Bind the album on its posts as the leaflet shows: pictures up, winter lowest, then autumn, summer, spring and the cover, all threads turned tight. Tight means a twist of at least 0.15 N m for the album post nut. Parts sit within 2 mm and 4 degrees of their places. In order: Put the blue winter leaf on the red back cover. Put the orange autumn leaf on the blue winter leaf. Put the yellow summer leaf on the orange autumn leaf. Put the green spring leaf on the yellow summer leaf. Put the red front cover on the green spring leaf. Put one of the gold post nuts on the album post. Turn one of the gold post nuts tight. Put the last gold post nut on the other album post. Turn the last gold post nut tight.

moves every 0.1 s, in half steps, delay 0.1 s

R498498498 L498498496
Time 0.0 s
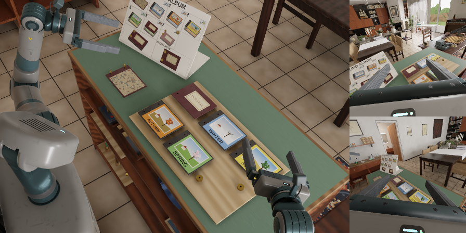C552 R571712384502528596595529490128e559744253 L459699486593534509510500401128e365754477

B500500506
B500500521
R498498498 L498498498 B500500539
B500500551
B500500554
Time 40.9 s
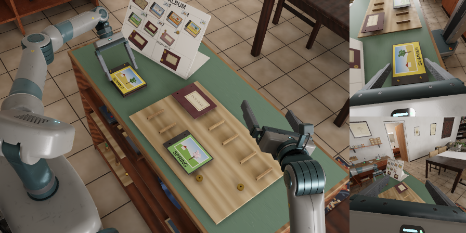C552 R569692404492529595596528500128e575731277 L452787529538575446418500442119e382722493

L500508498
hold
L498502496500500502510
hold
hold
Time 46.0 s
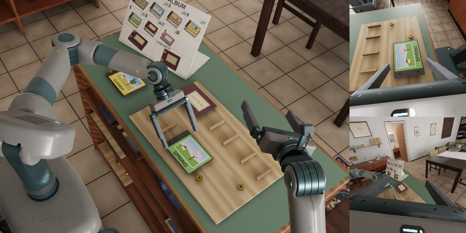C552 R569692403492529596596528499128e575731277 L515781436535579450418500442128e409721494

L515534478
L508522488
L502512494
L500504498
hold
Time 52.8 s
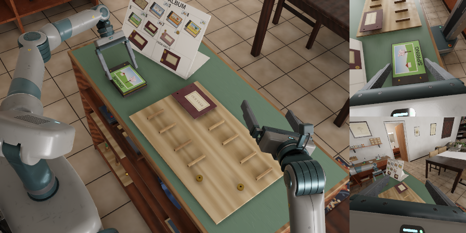C552 R569692404492529595596528500128e575731277 L452785528535579449418500443119e380720493

L500510498
L500508498
L500506498
L500502496502500500510
hold
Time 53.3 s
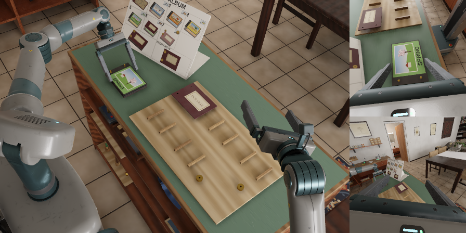C552 R569692404492529595596528499128e575731277 L452788529535579449418500443119e381721493

L498498496
L498498498500500500500
hold
hold
hold
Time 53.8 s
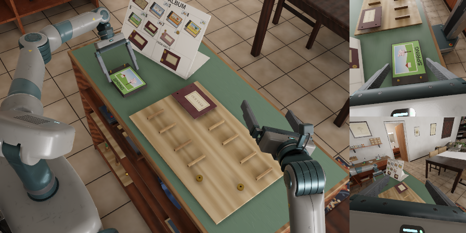C552 R569692404492529595596528500128e575731277 L452788529535579450418500443128e380721493

L500480496
L504460494
L524436489
L549424481
L583436468498500498500
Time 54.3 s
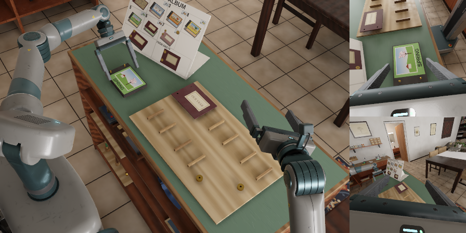C552 R569692404492529595596528500128e575731277 L453784528535579450418500443128e380719493

L607456459
L621480454
L627492454498500498500e580502506
L627500452
L627502452498498498500
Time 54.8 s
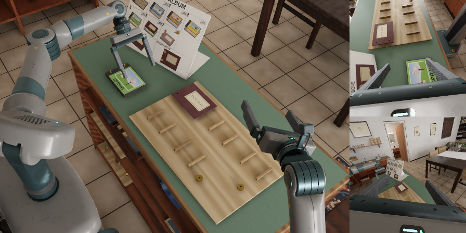C552 R569692404492529595596528499128e575731277 L474775521536578449418500443128e390717494

L627504450498498498500
L627504452498498498500
L627504452498500498500
L623502454
L609502459
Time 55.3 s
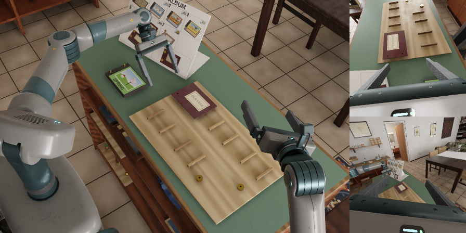C552 R569692404492529595596528499128e575731277 L500777512536577448418499442128e408719494

L591500465500498498500
L567500474
L547498481
L528498489
L516498492
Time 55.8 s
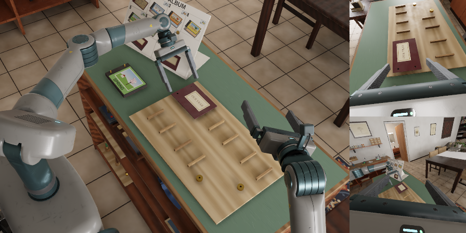C552 R569692403492529596596528500128e575731277 L519777505537576447419500442128e423720491

hold
hold
hold
L498498498
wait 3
L498498498
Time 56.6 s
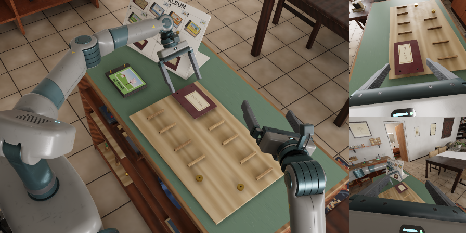C552 R569692403492529596596528500128e575731277 L521777504538576448419500442128e425721491

hold
L496498500
hold
hold
L498498498
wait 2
L508504484
L517514471
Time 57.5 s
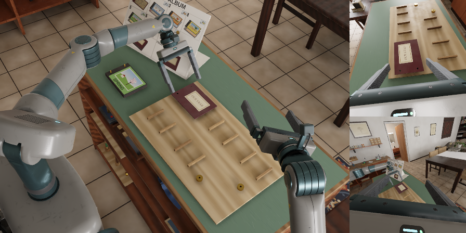C552 R569692403492529596596528500128e575731277 L521777505538576448419500442128e425721491

L527526459
L531536457
L523538463e522516493
L515534476
L506522486
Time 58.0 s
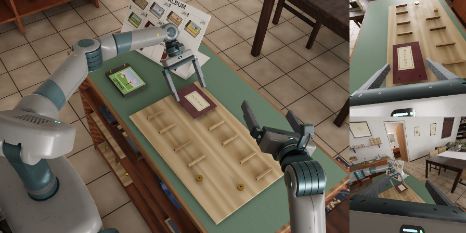C552 R569692403492529596596528500128e575731277 L526784497537576447419500442128e427724490

L502512492
hold
hold
L498500498
L498500498500500500483
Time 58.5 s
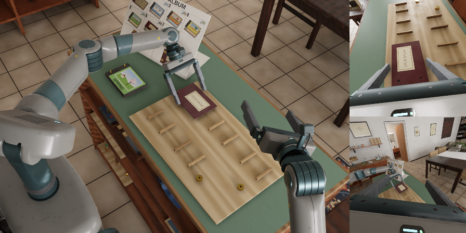C552 R569692403492529596596528500128e575731277 L527786496537576447419500442128e427725490

hold
L498498498
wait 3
L498480498
L494462500
L474436509
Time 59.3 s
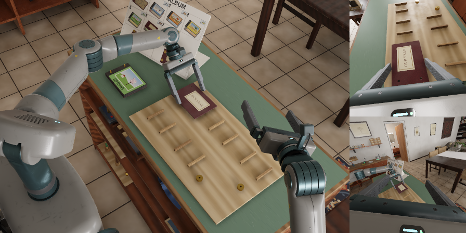C552 R569692403492529595596528500128e575731277 L527786496537576447419500442119e427725490

L449424520
L417434532
L395454541
L381478547
L375490552498502500500
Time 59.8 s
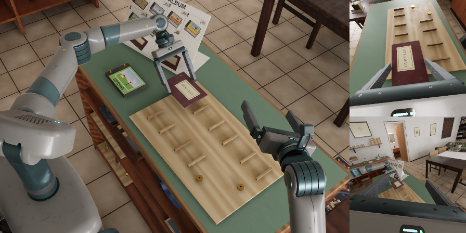C552 R569692403492528596596528500128e575731277 L513774502538577448419500442119e416719493

L373498552
L373498552
L373500550500502500500
L373500550
L375500550e438492498
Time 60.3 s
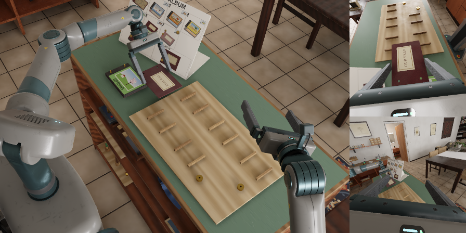C552 R569692404492529596596528500128e575731277 L487774513537576447418500442119e398718495

L375500550e444488498
L375502550
L377508550
L389520543
L409532535
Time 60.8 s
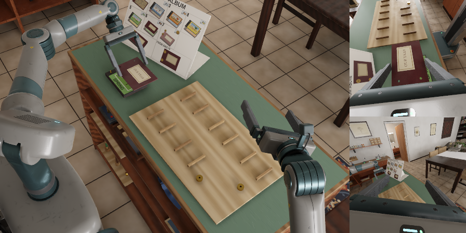C552 R569692404492529595596528500128e575731277 L462775524538576447418500443119e384717494

L441540522
L468540511
L488530502
L496518498
hold
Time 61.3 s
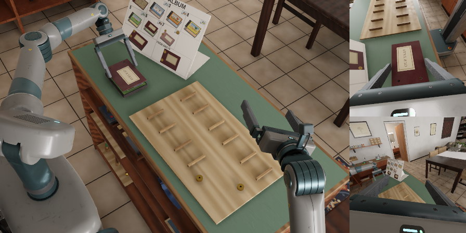C552 R569692404492529595596528499128e575731277 L452783529537576447418500443119e381719493

hold
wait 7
L502496496
hold
hold
hold
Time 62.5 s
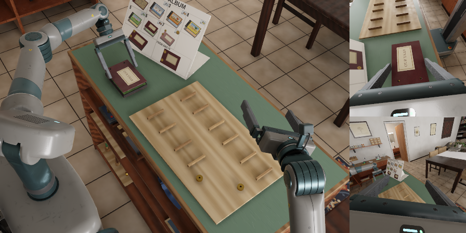C552 R569692404492529595596528499128e575731277 L452783529537576447418500443119e381720493

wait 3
L500498496
hold
L500502494
L500506496
L500510496
L500510498
L500512496
